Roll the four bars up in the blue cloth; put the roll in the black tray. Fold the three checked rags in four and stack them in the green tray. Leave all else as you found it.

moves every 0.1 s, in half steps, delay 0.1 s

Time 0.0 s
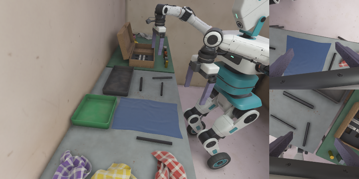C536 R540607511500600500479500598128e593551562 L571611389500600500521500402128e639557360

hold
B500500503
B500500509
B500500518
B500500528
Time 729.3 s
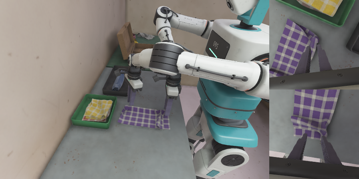C536 R546648396500600495511505599046e535542464 L497648412493600500456497590020e521548347

R498500482504498500503 L502500496504462504500
R496500483504500500500 L502500498504462504500
R496500485504500500503 L500500498504462504500
R497500488 L502502498504464502500e503488506
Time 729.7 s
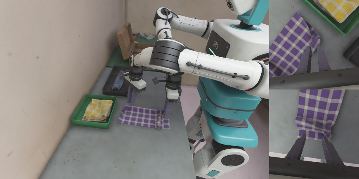C536 R545648392500600498511502599052e534543458 L497648412490600501433492574017e521546346

R497500490502500500504e500500484 L502502498504464502500
R497500494e502494486 L502502498504464502500
R498500496e501496492 L502502498506466505500
L502502496506468505500
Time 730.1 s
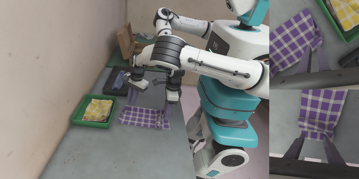C536 R544648390500600499511501599056e534542455 L498649411488599501416489552017e521544347

L500500498504470502500
L500502498504472502500
L502504498504474502497
L502504498504478502497
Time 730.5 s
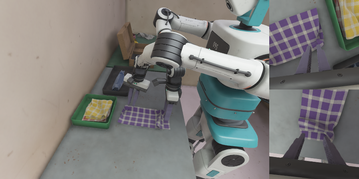C536 R544648390500600499511501599056e534542455 L498649411484599502406485532017e522542347

L500502500504480500497
L500502500504482500497
L500502498502486502500
L502502498502492502500
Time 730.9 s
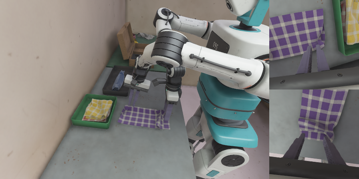C536 R544648390500600499511501599056e534542455 L498650410483599502403483518014e522542348

L502504500502496500500
L500512500500498500500
L498520500
L500530500
